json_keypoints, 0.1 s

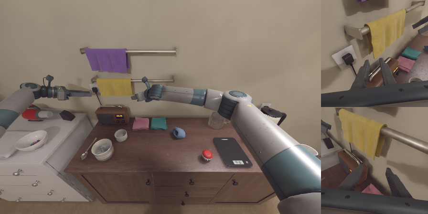R 812 166 422, 67 57 -47, 64 -77 -2, 69. L 817 512 438, 66 -62 -42, -68 -73 0, 30. Base. Head 0 35. Camera 145 3 800, 82 0 -58, 0 -100 0
{"right": {"points": [731.5, 97.2, 478.4, 783.7, 199.9, 422.6, 840.8, 131.2, 421.2]}, "left": {"points": [737.3, 586.3, 488.0, 799.7, 493.6, 437.8, 834.0, 530.1, 437.8]}, "base": [0.0, 0.0, 0.000], "head": [0.000, 0.610]}

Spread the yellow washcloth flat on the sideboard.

{"right": {"points": [736.1, 103.2, 491.3, 785.3, 210.1, 440.8, 846.2, 144.8, 441.0]}, "left": {"points": [737.3, 586.1, 488.3, 799.7, 493.4, 438.0, 834.0, 529.9, 438.1]}, "base": [0.1, 0.0, 0.000], "head": [-0.002, 0.610]}
